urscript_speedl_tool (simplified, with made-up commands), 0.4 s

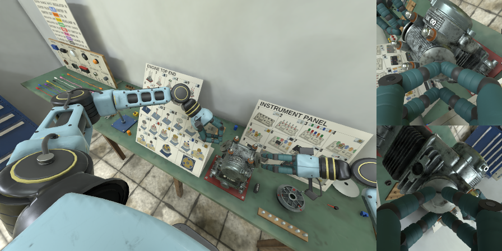R 271 444 224, -73 55 42, -68 -63 -37, 6, tips 19 -12 130, 19 10 129, -19 11 129, -19 -10 129. L 116 436 318, 67 64 -38, -74 64 -21, 0, tips 19 8 128, 19 -4 127, -19 -5 127, -19 6 127. Base. Head 31 49. Camera 1465, 0 75 66, 100 0 0

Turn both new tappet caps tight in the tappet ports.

right: speedl(in_tool([0.001, -0.002, 0.011, 0.01, -0.02, -2.00]), a=5)
right: rq_move(228)
right: set_thumb([0.000, -0.025, 0.012])
right: set_index([0.000, 0.044, 0.021])
right: set_middle([0.000, 0.039, 0.017])
right: set_ring([0.000, -0.039, 0.018])
left: speedl(in_tool([-0.012, -0.010, 0.000, -0.34, -0.25, -0.22]), a=5)
left: rq_move(227)
left: set_thumb([0.000, 0.000, 0.000])
left: set_index([0.000, -0.002, 0.003])
left: set_middle([0.000, -0.005, 0.001])
left: set_ring([0.000, 0.000, 0.000])
set_base([0.000, 0.000, 0.000])
set_head([0.00, 0.00])
